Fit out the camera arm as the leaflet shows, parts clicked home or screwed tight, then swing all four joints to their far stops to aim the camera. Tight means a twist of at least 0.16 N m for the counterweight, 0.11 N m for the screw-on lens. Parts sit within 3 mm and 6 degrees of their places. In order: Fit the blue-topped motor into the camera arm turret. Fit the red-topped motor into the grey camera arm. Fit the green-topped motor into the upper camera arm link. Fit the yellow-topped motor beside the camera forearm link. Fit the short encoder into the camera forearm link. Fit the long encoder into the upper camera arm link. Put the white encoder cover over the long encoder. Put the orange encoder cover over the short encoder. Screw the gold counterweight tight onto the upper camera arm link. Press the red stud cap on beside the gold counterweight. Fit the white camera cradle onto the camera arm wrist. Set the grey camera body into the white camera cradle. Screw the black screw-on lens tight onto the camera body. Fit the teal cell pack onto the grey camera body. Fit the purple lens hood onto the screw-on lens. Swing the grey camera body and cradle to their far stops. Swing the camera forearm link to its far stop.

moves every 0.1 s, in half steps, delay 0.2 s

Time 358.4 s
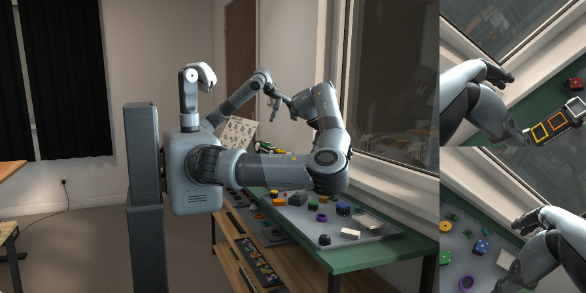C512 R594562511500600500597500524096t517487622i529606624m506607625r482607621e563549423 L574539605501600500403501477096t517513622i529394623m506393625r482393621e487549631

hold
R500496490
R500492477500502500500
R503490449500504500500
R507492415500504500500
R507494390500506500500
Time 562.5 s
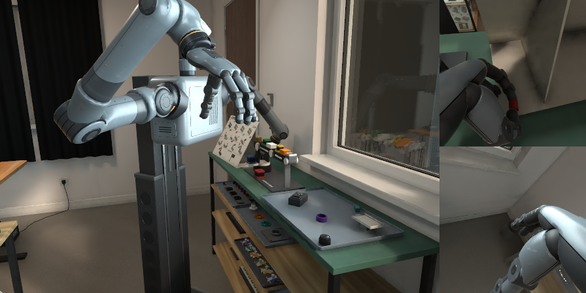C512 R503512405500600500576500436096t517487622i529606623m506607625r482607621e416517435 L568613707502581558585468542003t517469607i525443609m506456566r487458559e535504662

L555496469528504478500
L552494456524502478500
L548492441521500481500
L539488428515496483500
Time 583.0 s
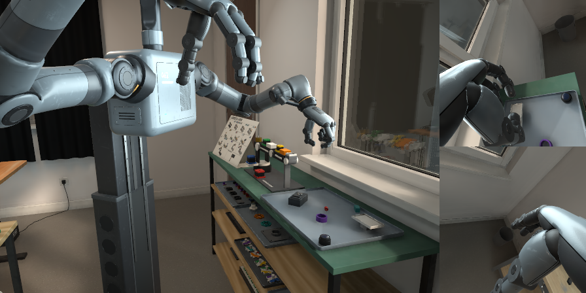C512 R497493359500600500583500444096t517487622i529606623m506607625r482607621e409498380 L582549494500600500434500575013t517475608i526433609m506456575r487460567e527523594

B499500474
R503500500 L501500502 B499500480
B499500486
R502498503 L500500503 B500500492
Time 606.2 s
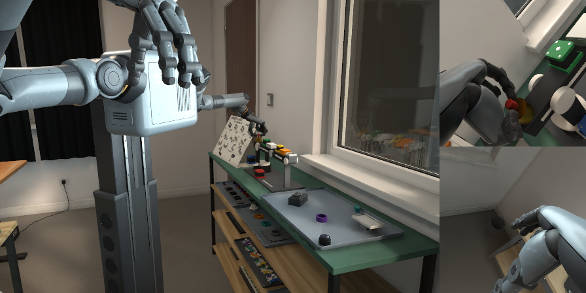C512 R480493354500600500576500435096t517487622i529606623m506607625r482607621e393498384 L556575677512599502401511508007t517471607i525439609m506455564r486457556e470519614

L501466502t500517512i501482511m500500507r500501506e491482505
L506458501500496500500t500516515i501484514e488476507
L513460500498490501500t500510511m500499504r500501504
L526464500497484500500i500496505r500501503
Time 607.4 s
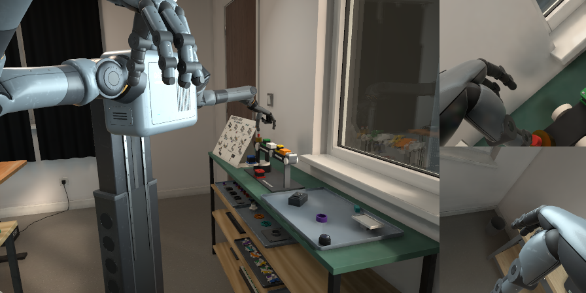C512 R480493354500600500576500435096t517487622i529606623m506607625r482607621e393498384 L565562678510599501402510485046t517496623i527411624m506456575r487460567e471515615

hold
hold
L501508502
L501518502
L501522502
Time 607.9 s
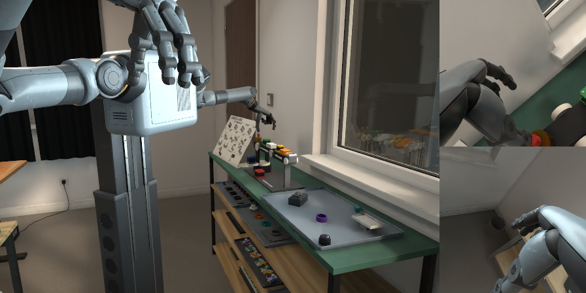C512 R480493354500600500576500435096t517487622i529606623m506607625r482607621e393498384 L565563678510599502402510485046t517496623i527411624m506456575r487460567e471516615

L498520501
L498518501
L498522501
L500522503t500499500
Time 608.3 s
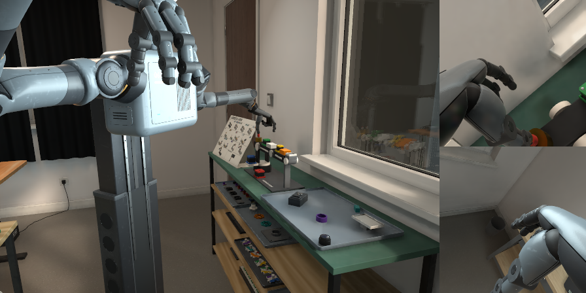C512 R480493354500600500576500435096t517487622i529606623m506607625r482607621e393498384 L566566678510599502402510485047t517497623i527411624m506456575r487460567e472517615

L501520504
L501512504
L500504503t502499500
L500494503
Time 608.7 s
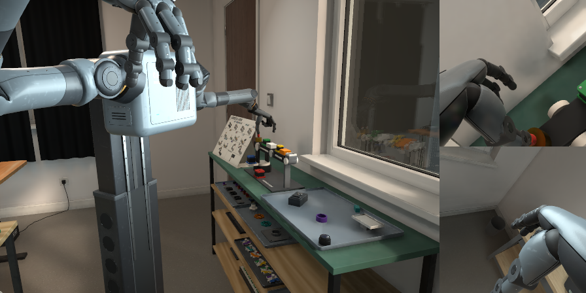C512 R480493353500600500576500435096t517487622i529606623m506607625r482607621e393498384 L566566678509600502402509485047t516497622i527411624m506456575r487460567e473517615

L500486503
L500480500
L498480497t499500500
hold
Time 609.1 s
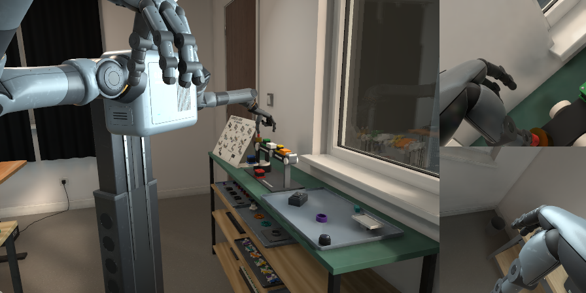C512 R480493354500600500576500435096t517487622i529606623m506607625r482607621e393498384 L566565678510600501402510485046t517496622i527411624m506456575r487460567e472517615

L500498500
hold
hold
hold
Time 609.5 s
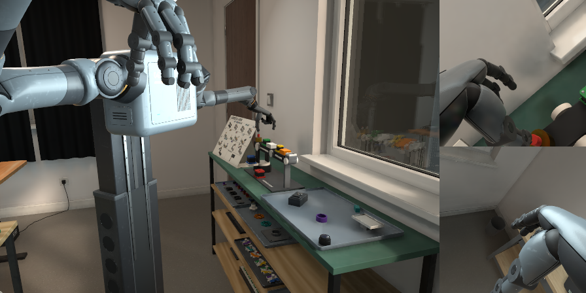C512 R480493354500600500576500435096t517487622i529606623m506607625r482607621e393498384 L565563678510599502402510485046t517496622i527411624m506456575r487460567e472516615

hold
L493496498500504500500t501497495i500506492
L489496499500508503500t500490487i499511485
L484502500499510506500t500489486i499511486
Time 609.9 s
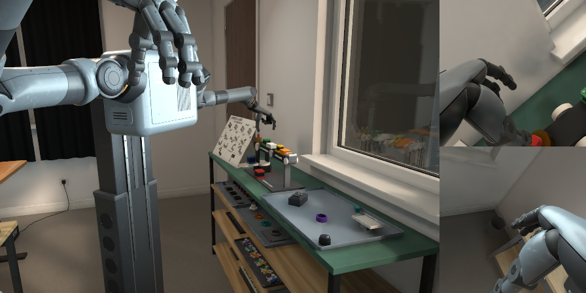C512 R480493354500600500576500435096t517487622i529606623m506607625r482607621e393498384 L566563678510599502402510485046t517496622i527411624m506456575r487460567e472516615

L483508501499512506500t500490490i499510492
L482510499499514506500t500490496i499510498
L480508498498514507500t500495500i500501500
L480508498499514508500t501495498i500506498m500500499r500500499
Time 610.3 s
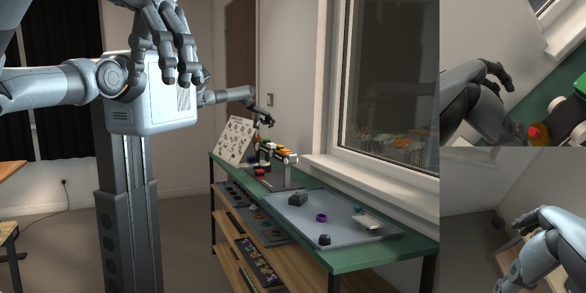C512 R480493354500600500576500435096t517487622i529606623m506607625r482607621e393498384 L562563678508600501401508492028t517485609i527424609m506456575r487460567e472515615

L480510501501512507500t500501499i500502500m500501500r500499500
L482512499499512506500t500498499
L483512498499510506500t500498500i500501501
L490508500501506504500t500497500
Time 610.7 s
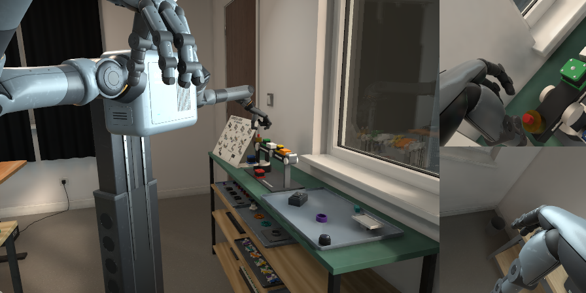C512 R480493354500600500576500435096t517487622i529606623m506607625r482607621e393498384 L558565677503600500400503502018t518478607i526431608m506456575r487460566e473514616

Lt500496499i499506498m500499499r500501499
Lt501490497i499512495m500500497r500500497
L502502499t500499500i500499500m500499500r500501500
L500514500m500500501r500500501
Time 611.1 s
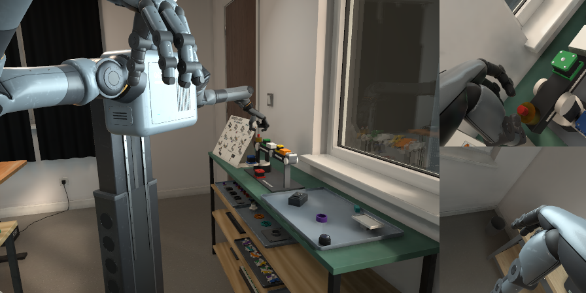C512 R480493354500600500576500435096t517487622i529606623m506607625r482607621e393498384 L556567677500600500400500507015t517476607i526433609m506457575r487459567e473514616

L500528500
L500536500
L500532500
L498520501
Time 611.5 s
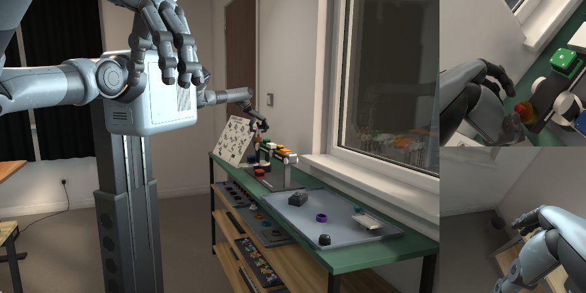C512 R480493354500600500576500435096t517487622i529606623m506607625r482607621e393498384 L556570677500600500400500507013t517474607i526433609m506456575r487460567e474515615

L498506501
hold
hold
Lt500495500i500505500
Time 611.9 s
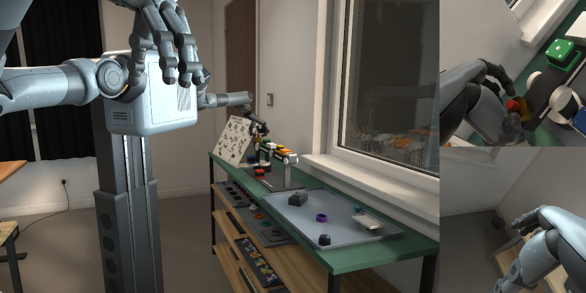C512 R480493354500600500576500435096t517487622i529606623m506607625r482607621e393498384 L556575677500600500400500507014t517475607i526432609m506456575r487460567e475517615

hold
L502500499
Li500505500
L499500498i500505500
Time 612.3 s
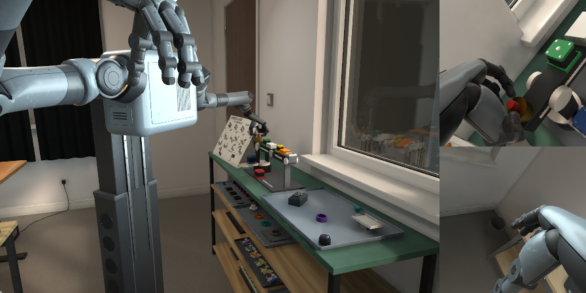C512 R480493354500600500576500435096t517487622i529606623m506607625r482607621e393498384 L556574677500600500400500507010t517472607i526435609m506456575r487460567e475517615

Lt500499500
Lt500498500i500505500
Lt500497500i500505500
Lt500497500i500505500
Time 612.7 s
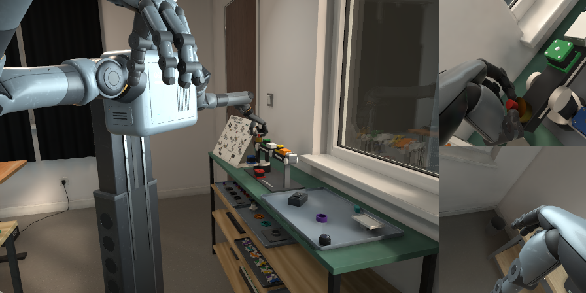C512 R480493354500600500576500435096t517487622i529606623m506607625r482607621e393498384 L556574677500600500400500507005t518470607i525441609m506456575r487460567e475517615

Lt500499499i500501498r500500499
Lt501496498i500504497m500500497r500500497
Lt501493496i499506495
Lt501494497m500500497r500500497
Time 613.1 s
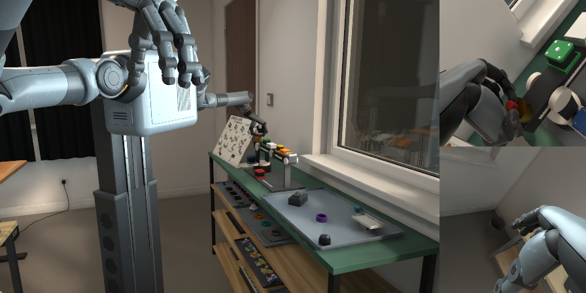C512 R480493354500600500576500435096t517487622i529606623m506607625r482607621e393498384 L556574677500600500400500507002t517469608i525443610m506456575r487460567e475517615

Lt501493498i499508496m500500497r500500497
Lm500500497r500500497
Lt501495499i499507497m500500497r500500497
Lt501497499i499504498m500500497r500500497
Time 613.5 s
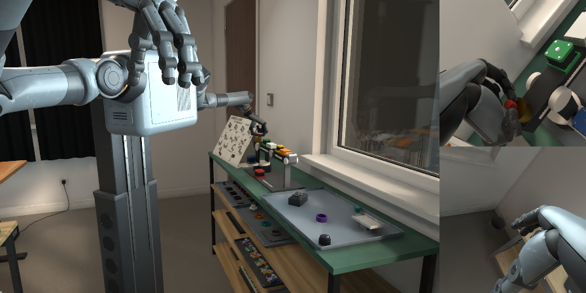C512 R480493354500600500576500435096t517487622i529606623m506607625r482607621e393498384 L556574677500600500400500507001t517467606i525443609m506456571r487460563e475517615

Lm500500497
Lm500500497r500499498
hold
Lr500498499
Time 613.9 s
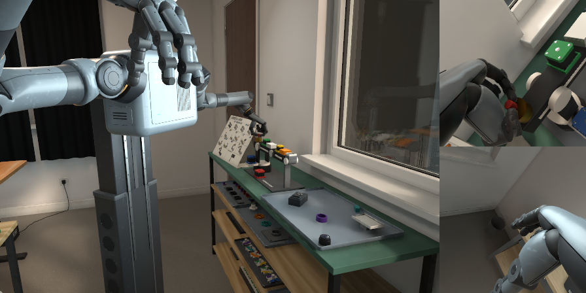C512 R480493354500600500576500435096t517487622i529606623m506607625r482607621e393498384 L556574677500600500400500507001t517467607i525443609m506456567r487460559e475517615

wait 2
L498498501m500499499
L498496501r500500499
L501496502i500505497
Lt502496499i500506497m500500499
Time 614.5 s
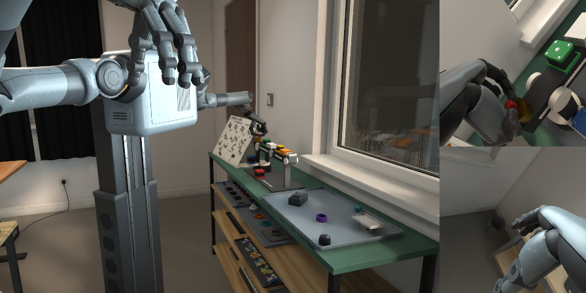C512 R480493354500600500576500435096t517487622i529606623m506607625r482607621e393498384 L556574677500600500400500507001t517467607i525443609m506456565r487457558e474517615

L500498500t502495499
hold
L498498501i499506496
L500492500t501495498
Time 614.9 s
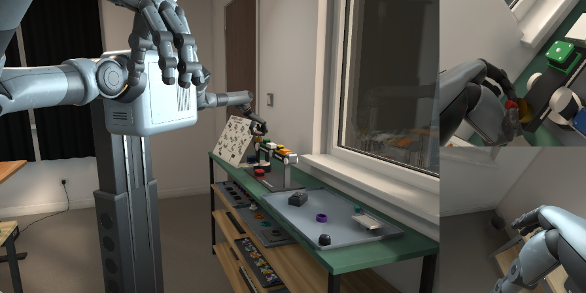C512 R480493354500600500576500435096t517487622i529606623m506607625r482607621e393498384 L556574677500600500400500507002t517468607i525443609m506455564r486458557e475517615

L500484500i499507496
L500480500t501494498
L500480500
hold
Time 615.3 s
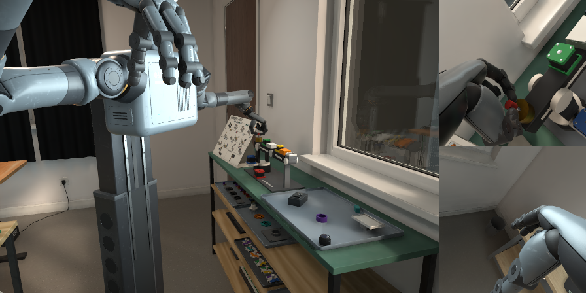C512 R480493354500600500576500435096t517487622i529606623m506607625r482607621e393498384 L556572677500600500400500507001t517467607i525443609m506455564r486458557e474516615

R500500500 L502496499
hold
hold
hold
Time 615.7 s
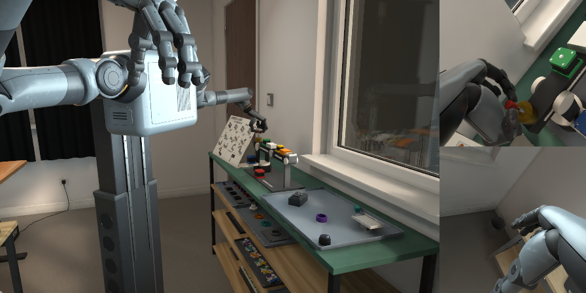C512 R480493354500600500576500435096t517487622i529606623m506607625r482607621e393498384 L556569677500600500400500507001t517467607i525443609m506455564r486458557e474516615

hold
hold
L498500501
L497500502
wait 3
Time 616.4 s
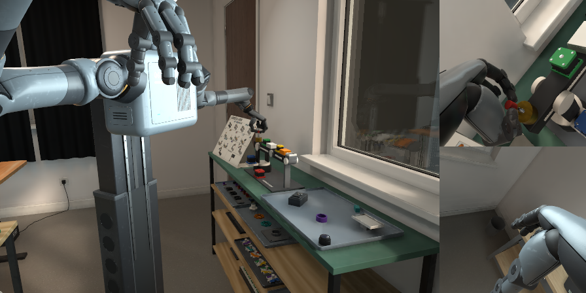C512 R480493354500600500576500435096t517487622i529606623m506607625r482607621e393498384 L556569677500600500400500507001t517467607i525443609m506455564r486458557e474515615

L499500498504500492500
L499500496508500484500
L499500496509500480500t502494498i499508495
L500498497509500483500e470514491
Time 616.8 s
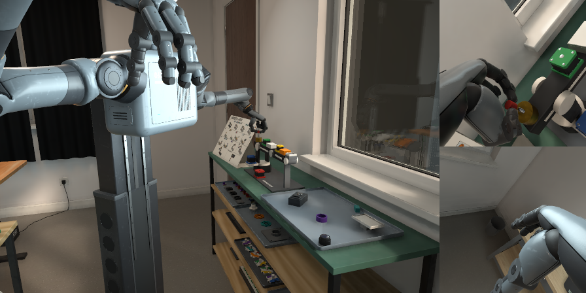C512 R480493354500600500576500435096t517487622i529606623m506607625r482607621e393498384 L556569677504600502400504507001t517467607i525443609m506455564r486458557e472516615

hold
L500500500502500496500t502495498i499507496
Lt502498499i500504497
hold
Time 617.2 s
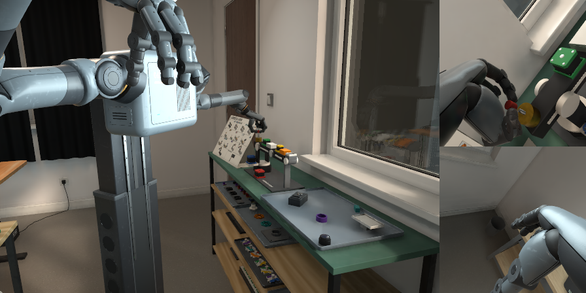C512 R480493354500600500576500435096t517487622i529606623m506607625r482607621e393498384 L556569677513599507401513507001t517467607i525443609m506455564r486458557e466519613

R500500500 Lm500500501r500500501
hold
L500500497
Lt501496499
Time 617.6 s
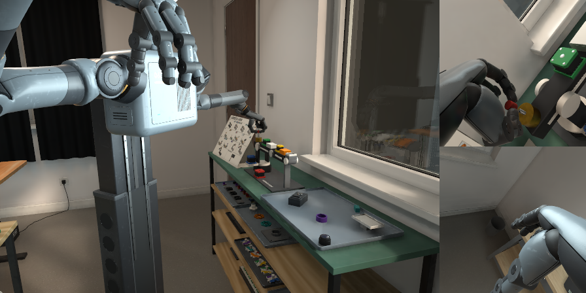C512 R480493354500600500576500435096t517487622i529606623m506607625r482607621e393498384 L556569677514599507401513507002t518468607i525444608m506455564r486458557e466520613

hold
hold
L501512502r500500499
L500524503i500505497m500500499
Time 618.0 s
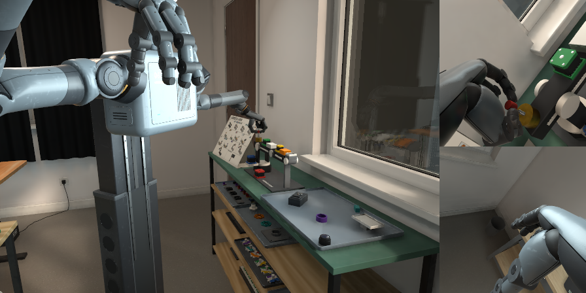C512 R480493354500600500576500435096t517487622i529606623m506607625r482607621e393498384 L556569677514599507401513507002t518468607i525444609m506455565r487458558e466520613

L501526502
L500522500t501496499
L500512500
Lt501495499
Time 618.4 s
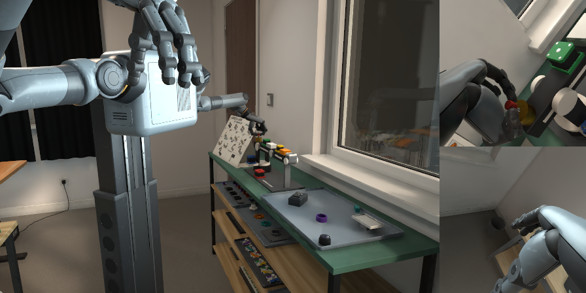C512 R480493354500600500576500435096t517487622i529606623m506607625r482607621e393498384 L556574677514599507401513507002t518468607i525444609m506455564r486458557e467521612

hold
Li500506497
hold
Lt501495498
